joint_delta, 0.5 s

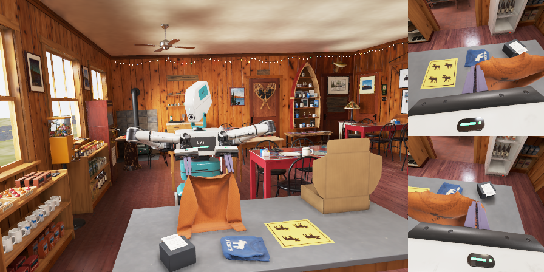R joints 114 36 -100 127 -124 84 98, 523 -112 288, 78 0 -62, -3 -100 -4, 4. L joints 115 37 -100 127 -123 83 97, 522 115 289, 78 0 -63, 3 -100 4, 4. Torso joints 357. Base. Camera 1890 -195 672, -98 12 -13, 13 99 -4

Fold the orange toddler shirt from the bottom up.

R491498478551467517555496 L491499478550465518552496 B500500500
